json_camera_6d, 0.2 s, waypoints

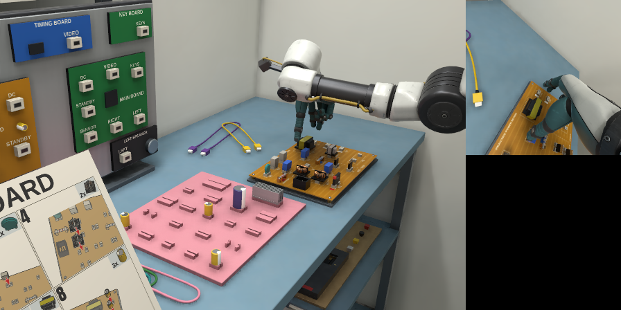R 186 -63 1216, -3 92 40, 53 -32 78, 96, tips 15 -12 123, 23 106 124, 6 100 126, -10 41 66, -21 40 59. Base. Camera 489, 3 -92 -40
{"arm": {"position": [0.186, -0.063, 1.216], "rotation": [-0.847, -0.236, 0.476, 0.531, -0.323, 0.784], "gripper": 0.096, "thumb": [0.015, -0.012, 0.123], "index": [0.023, 0.106, 0.124], "middle": [0.006, 0.100, 0.126], "ring": [-0.010, 0.041, 0.066], "little": [-0.021, 0.040, 0.059]}, "base": [0.000, 0.000, 0.000]}

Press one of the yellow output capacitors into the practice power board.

{"arm": {"position": [0.184, -0.063, 1.211], "rotation": [-0.847, -0.236, 0.476, 0.531, -0.323, 0.784], "gripper": 0.096, "thumb": [0.015, -0.007, 0.124], "index": [0.024, 0.103, 0.125], "middle": [0.006, 0.103, 0.126], "ring": [-0.010, 0.041, 0.066], "little": [-0.021, 0.039, 0.060]}, "base": [0.000, 0.000, 0.000]}
